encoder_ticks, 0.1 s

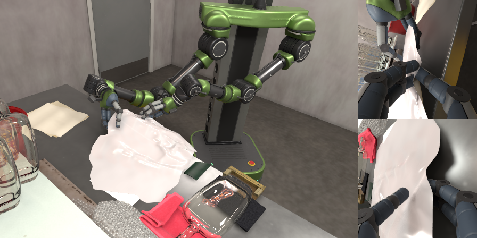R joints 69 43 76 97 -104 94, 496 -685 805, 77 24 -59, -33 -64 -69, 20, tips 0 -20 146, 12 15 147, -12 18 147. L joints -63 56 57 16 -77 6, 429 -568 810, 34 -91 -24, -37 11 -92, 0, tips 0 5 147, 12 -6 148, -12 -5 148. Torso joints 268. Camera 1350 -570 1403, -83 13 -55, 11 99 7
2830,2536,2908,3154,869,3123,20,0,-20,146,12,15,147,-12,18,147,1328,2685,2699,2224,1170,2113,0,0,5,147,12,-6,148,-12,-5,148,268

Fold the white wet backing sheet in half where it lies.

2833,2540,2898,3155,863,3117,10,0,-14,146,12,9,147,-12,13,147,1328,2685,2699,2225,1170,2113,0,0,-10,139,12,4,143,-12,6,143,268
